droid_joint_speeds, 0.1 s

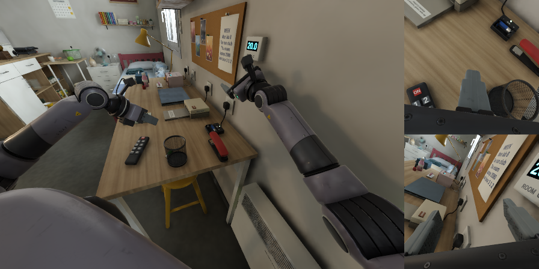R joints 70 -17 -38 50 -156 24 -30, 680 161 1033, 76 65 1, 51 -60 62, 94. L joints 5 69 15 118 -106 72 14, 466 407 894, 69 -19 -70, -19 -98 8, 0. Torso joints 232. Camera 137 38 1171, 72 35 -60, 43 -90 0

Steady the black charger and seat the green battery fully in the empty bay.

[0.00, 0.00, 0.00, -0.01, 0.01, -0.01, -0.01, 0.00, -0.12, -0.17, 0.15, -0.26, 0.50, -0.04, -1.12, 0.84, 0.000]
